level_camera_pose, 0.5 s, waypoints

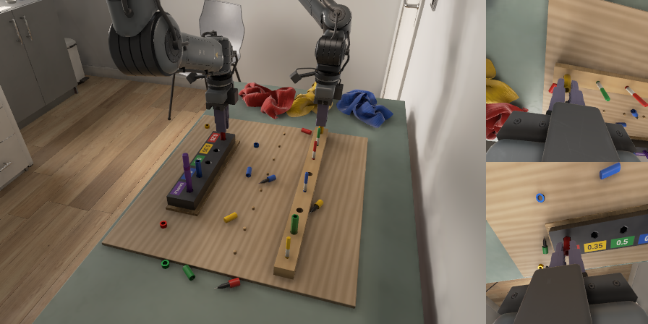R -66 538 917, 1 100 0, -30 0 -95, 12. L 223 548 959, -1 100 0, -30 0 -95, 13. Base. Camera 1426, -1 59 81, 100 1 0
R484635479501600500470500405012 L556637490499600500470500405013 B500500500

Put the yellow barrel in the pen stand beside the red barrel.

R484635479501600500470500405027 L556637490500600500470500404000
